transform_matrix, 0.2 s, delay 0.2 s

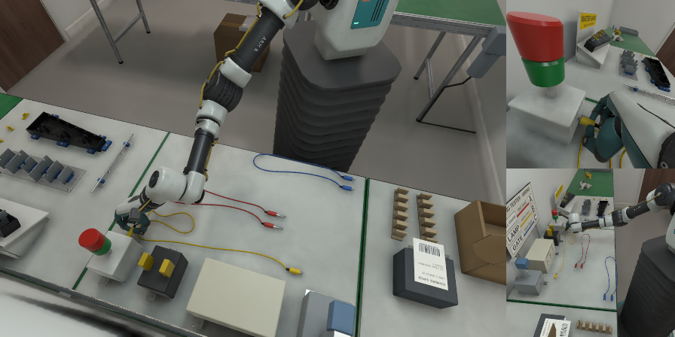R 374 -735 838, 37 -22 -90, -51 -86 0, 1, tips 17 35 105, 18 58 108, 7 45 64, -10 42 57, -22 41 51. Base. Camera 723 -461 1587, -54 12 -83, 22 98 0
matrix: 0.780 -0.505 0.370 0.374 -0.454 -0.863 -0.221 -0.735 0.431 0.004 -0.902 0.838; gripper: 0.001; thumb: 0.017 0.035 0.105; index: 0.018 0.058 0.108; middle: 0.007 0.045 0.064; ring: -0.010 0.042 0.057; little: -0.022 0.041 0.051
base: 0.000 0.000 0.000

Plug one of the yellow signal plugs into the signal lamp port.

matrix: 0.780 -0.503 0.371 0.379 -0.452 -0.864 -0.222 -0.737 0.432 0.005 -0.902 0.840; gripper: 0.000; thumb: 0.021 0.058 0.091; index: 0.023 0.036 0.091; middle: 0.007 0.045 0.062; ring: -0.010 0.043 0.056; little: -0.022 0.042 0.052
